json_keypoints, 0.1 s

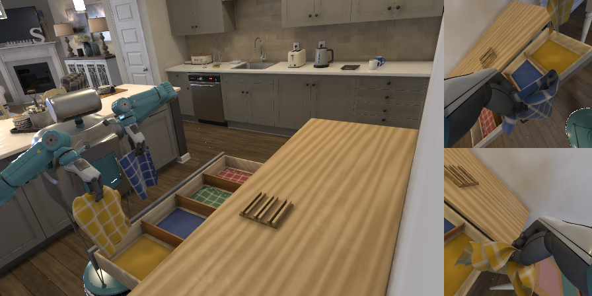R 581 -238 1117, 5 0 -100, 100 0 5, 2, tips 14 32 126, 22 47 124, 4 50 125. L 370 81 1084, -28 0 -96, -96 0 28, 1, tips 15 -35 125, 19 -50 125, 4 -50 126. Base. Camera 1412 -599 1616, -56 71 -43, 81 58 -11
{"right": {"points": [575.4, -238.4, 1237.3, 570.5, -238.5, 1116.9, 592.0, -238.4, 1117.9], "thumb": [13.7, 32.0, 125.6], "index": [22.4, 46.7, 124.4], "middle": [4.0, 50.3, 125.4]}, "left": {"points": [403.8, 81.4, 1198.7, 360.4, 81.2, 1086.4, 380.2, 81.3, 1080.6], "thumb": [14.5, -34.5, 125.3], "index": [19.4, -50.0, 125.5], "middle": [4.3, -50.3, 125.9]}, "base": [0.0, 0.0, 0.000]}

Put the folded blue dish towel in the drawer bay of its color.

{"right": {"points": [575.5, -238.0, 1237.5, 571.3, -238.1, 1117.2, 591.3, -238.0, 1118.2], "thumb": [17.0, 58.9, 115.7], "index": [19.7, 33.9, 118.5], "middle": [4.7, 42.3, 121.3]}, "left": {"points": [407.2, 81.9, 1179.2, 363.2, 81.3, 1067.1, 382.4, 81.4, 1061.4], "thumb": [17.4, -59.8, 115.9], "index": [19.5, -33.2, 117.9], "middle": [5.1, -41.6, 121.0]}}
